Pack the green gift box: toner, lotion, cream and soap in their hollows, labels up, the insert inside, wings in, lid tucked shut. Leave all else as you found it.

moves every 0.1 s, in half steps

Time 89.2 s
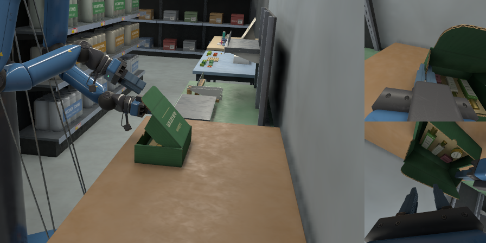C518 R472582597584554500467552579040e369565536 L492613629598512486486499401006e375568674

R548470543460462539500
R550482541458456542500
R548496541458454544500
R545510538460456546500
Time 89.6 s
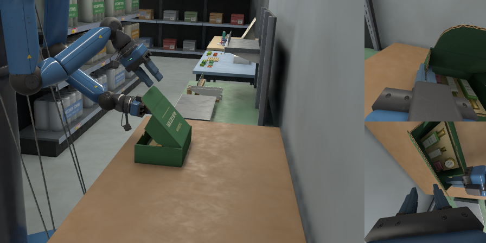C518 R483579606562579504429554544040e387570557 L492613629598512486486499401006e375568674

R537520532461460549500
R526524524466466545500
R510524519475476534500
R497524512486486521500
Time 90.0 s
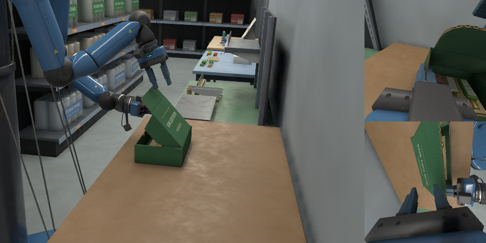C518 R487584611536593495408536515040e407566572 L492613629598512486486499401006e374568674

R485526507495494510500
R480530504
R482534502
R488538501
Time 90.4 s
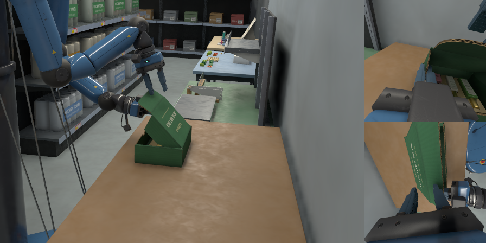C518 R483590612533594495407534514040e406566571 L492614629598512486486499401006e375568674

R496542500
R506546499
R514542495
R516534496
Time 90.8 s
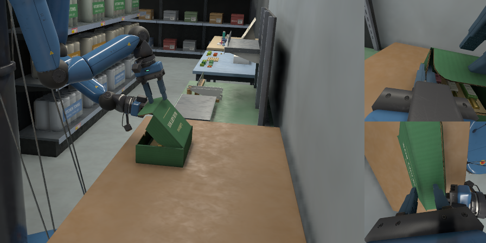C518 R484598612532595495406533513041e404567570 L492613629598512486486499401006e375568674

hold
R504504498
R496490500
R492484501
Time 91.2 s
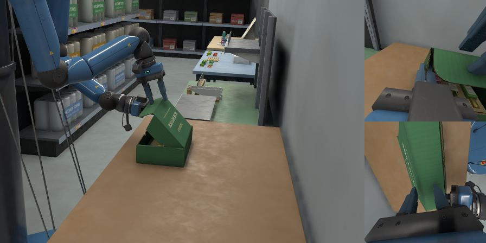C518 R484598612533594495407533513040e404567570 L493613629598512486486499401006e375568674

hold
hold
hold
L498500500500500500512
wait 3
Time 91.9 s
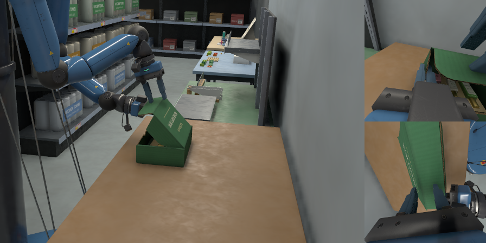C518 R483597612533594495407533513040e403567570 L492613629598512486486499401006e375568674

hold
hold
L492498503
L471496505
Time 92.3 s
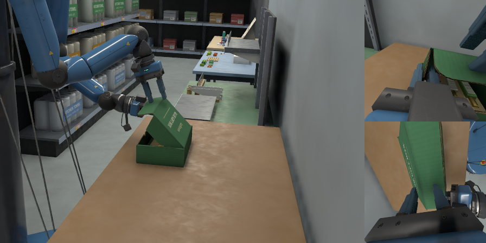C518 R483597612533594495407533513040e403567570 L491613629598512486486499401018e374568674

L455496512502500502500
L453500526503498506500
L470508541509496513540
L497518556514492521540
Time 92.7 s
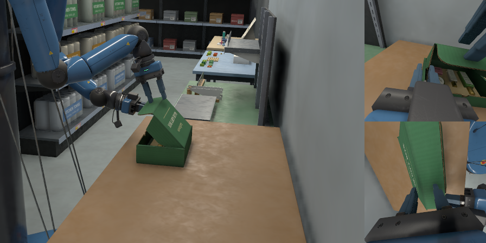C518 R483597612533594495407533514040e403567570 L483614634598518488488502401018e366565680

L518522564518488526540
L541522560518488524540
L561522552516490520540
L575522539514492519535
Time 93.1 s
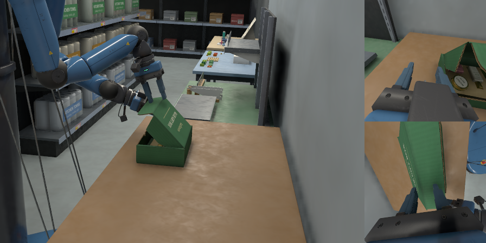C518 R483597612533594495407534514040e403567569 L491618647594535499495513401058e367566673

L584520524512494521500
L592518508510498523500
L595516497508504527500
L594514485507510531500
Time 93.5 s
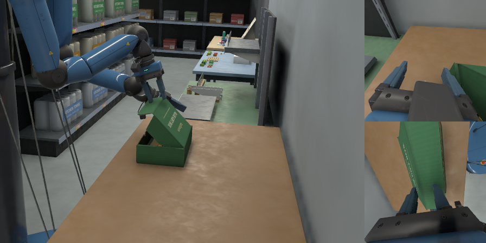C518 R483597612533594495407533514040e403567569 L511622650587550504493520402090e386570666

L593514472505516533500
L584514456501522536500
L574516441498530540500
L553520423496538544500
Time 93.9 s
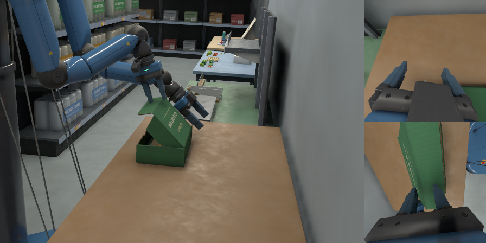C518 R483597612533594495407533514040e403567569 L530626641570571492472517405090e412567660

L532522411494540548500
L512526411492540545500
L497528419492538541500
L487526443495528530500
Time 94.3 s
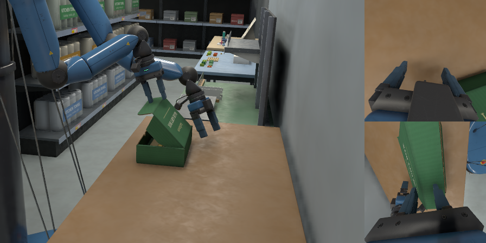C518 R483597612533594495407533514040e403567570 L533631622537589472443498418090e437555655

L483524466499514516500
L477520486499506506500
L476510496
L484506501
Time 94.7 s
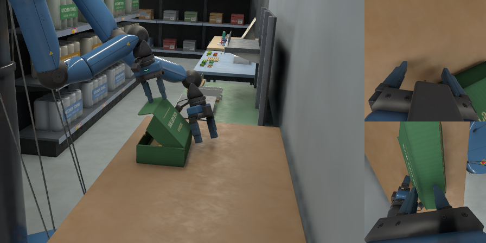C518 R483597612533594495407533514040e403567570 L529635617528591469437493422090e440553653

L496500502
L498500502500500502500
hold
hold
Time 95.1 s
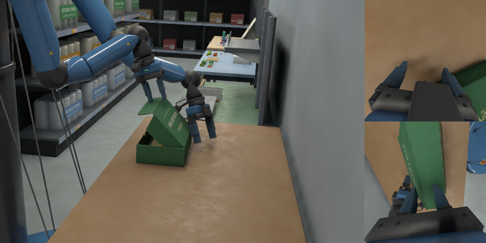C518 R483597612533594495407533514040e403567569 L529635617528591469438492422090e439554653

R500512498498500498500
R500524498498498496500
R498532496499498494500
R498534496499498492500
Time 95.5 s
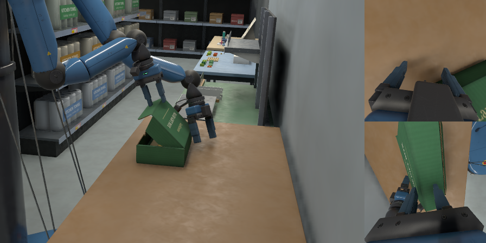C518 R483601612535594495407535513041e401568568 L529635618528591469438492422090e439553653

R500534496497500490500
R500534496497500486500 L500502500
R500536496498500482500
R502536496496500480500
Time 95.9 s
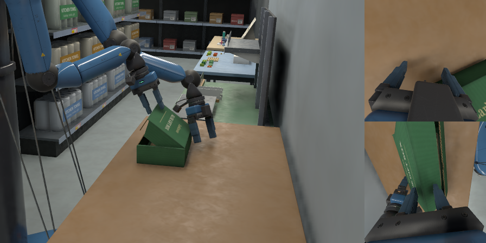C518 R482608612544590494411544512041e396569565 L529635618528591469438492422090e440553653

R504534498496500480500
R504532498496500480500
R502530498496500480500
R502530498498500480500
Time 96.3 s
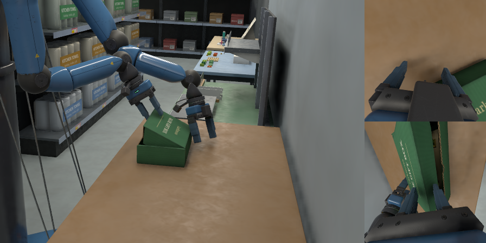C518 R482614612556582492418557511041e391569561 L529635618528591468438492422090e440553653

R498528498497500484500
R496524500497500488503
R494520499500500502500
R494516499503500516500
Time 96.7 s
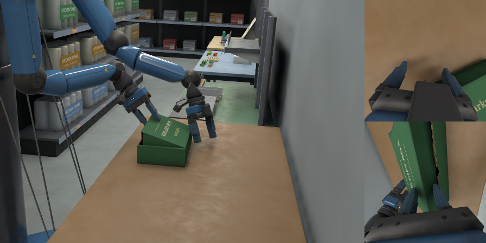C518 R480619612561579492422561510041e389570559 L529635618528591468438492422090e440553653

R496514500504502524500
R494516499503502532500
R494514499503500536500
R494516499505500537500
